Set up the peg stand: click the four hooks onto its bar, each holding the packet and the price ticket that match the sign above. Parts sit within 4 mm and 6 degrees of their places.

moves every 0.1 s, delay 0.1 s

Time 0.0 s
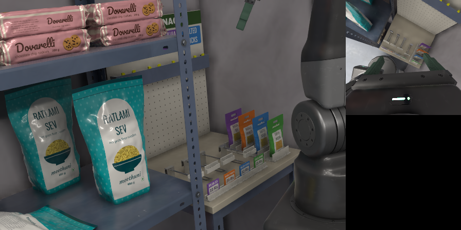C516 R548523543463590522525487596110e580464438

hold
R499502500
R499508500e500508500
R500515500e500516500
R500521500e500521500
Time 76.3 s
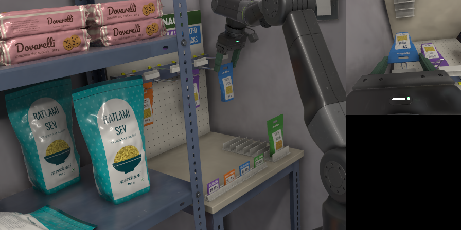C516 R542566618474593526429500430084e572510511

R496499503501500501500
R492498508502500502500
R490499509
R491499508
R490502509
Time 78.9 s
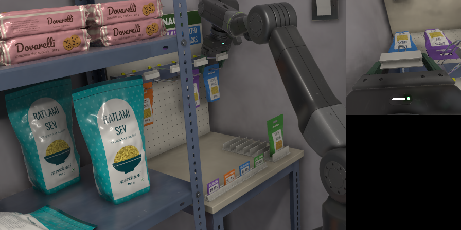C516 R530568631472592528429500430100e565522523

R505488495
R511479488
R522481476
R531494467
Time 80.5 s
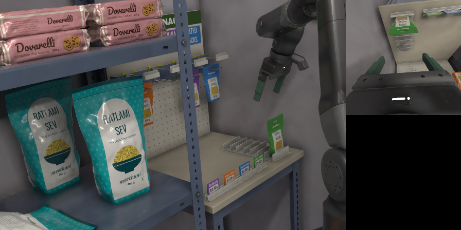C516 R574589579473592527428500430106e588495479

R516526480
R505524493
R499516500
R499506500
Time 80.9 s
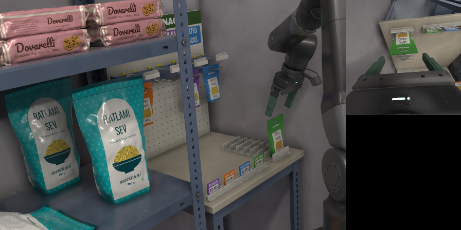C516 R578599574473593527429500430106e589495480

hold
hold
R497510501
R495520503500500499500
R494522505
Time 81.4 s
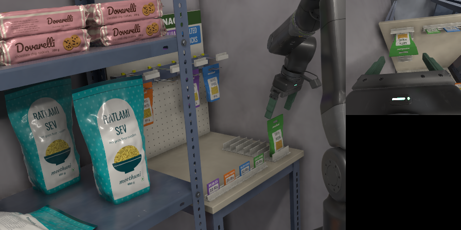C516 R578602575473593527429500430106e588496483

R495517505
R497510502
hold
hold
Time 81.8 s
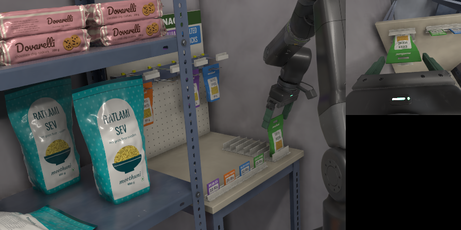C516 R576609577474593527429500430106e587497487

R500499499500500500476
hold
hold
hold
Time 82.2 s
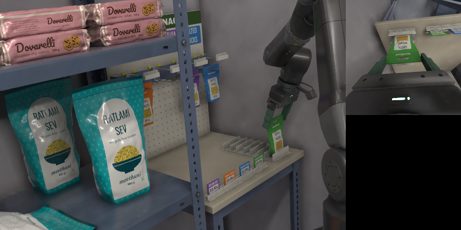C516 R576609576474593527429500430088e587497487

hold
hold
hold
R500485499
R499470499
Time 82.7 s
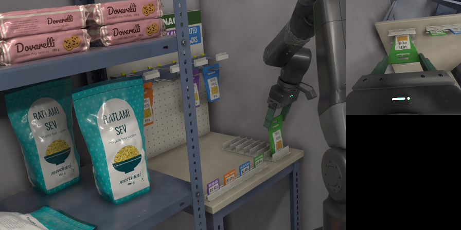C516 R576607577474593526428500430083e587497486

R493460499
R483460499
R468467497
R455476496
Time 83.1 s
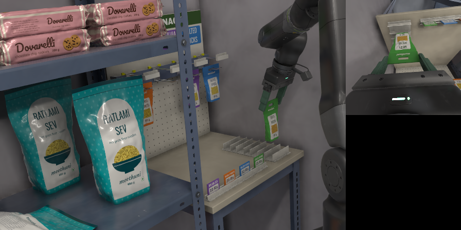C516 R568591576474593526428500430083e586495477

R449480497
R448481497
R449480497500500501500
R450480496
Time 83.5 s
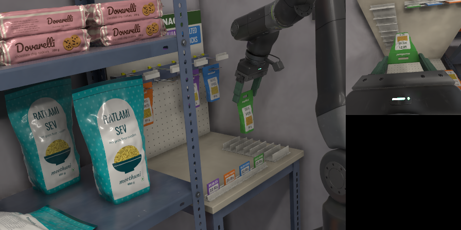C516 R546582575474593526428500430083e582494475

R450480496
R449480496
R449481497
R450481497
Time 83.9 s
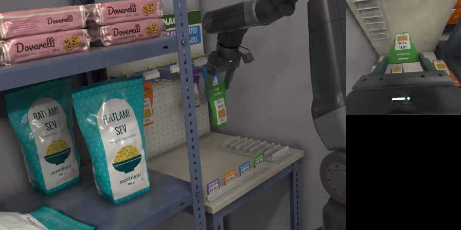C516 R524574574474593526428500430083e576496477

R452481500
R455484503
R464489509
R475493512
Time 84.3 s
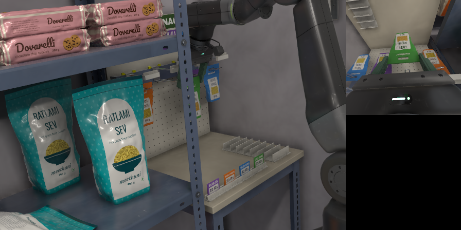C516 R505568576474593526428500430083e567499482

R488496509
R496498503
R500498500
hold
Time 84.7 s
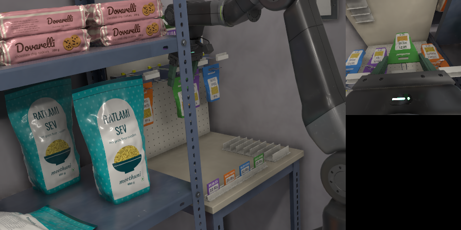C516 R501567578474593526428500430083e564500484

hold
hold
hold
R502499499
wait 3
R496499504501500501500
R492499509
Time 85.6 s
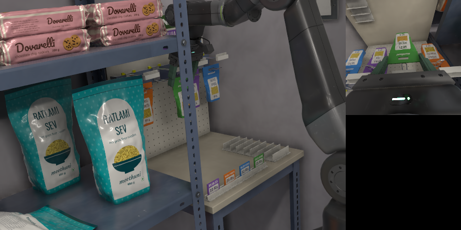C516 R501567579473593527428500430083e564500485

R491500510
R491500509
R491502509
R490504510
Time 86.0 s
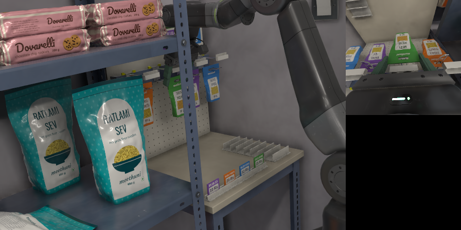C516 R497568584473593527428500430083e560503489

R487502513
R486500514
R488500512
R491500509
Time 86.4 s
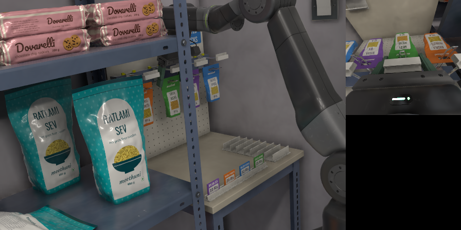C516 R491569590473593527428500430083e555507495

R495500505
hold
R501500499
hold
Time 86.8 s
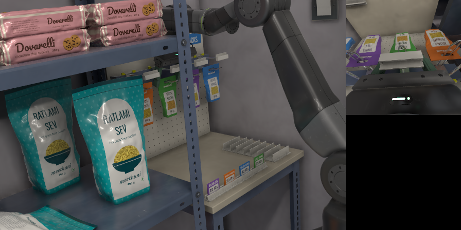C516 R489569591473592527428500430083e554508496

hold
R501499500500500500517
hold
hold
hold
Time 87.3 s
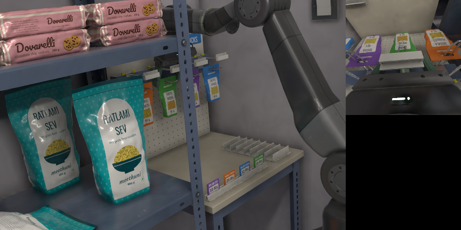C516 R489569591473592527428500430100e553508496

hold
hold
hold
hold
